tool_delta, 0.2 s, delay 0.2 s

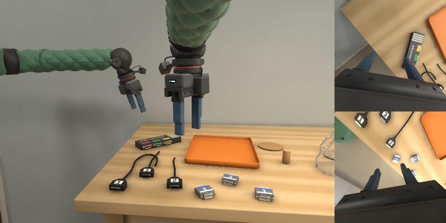R 46 141 539, 1 100 0, 63 0 78, 56. L -125 177 999, 27 95 17, 54 0 -84, 78. Camera 313, 0 19 98, 100 1 0

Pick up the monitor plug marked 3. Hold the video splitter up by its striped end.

R549503535500500536500 L526541533500510501500
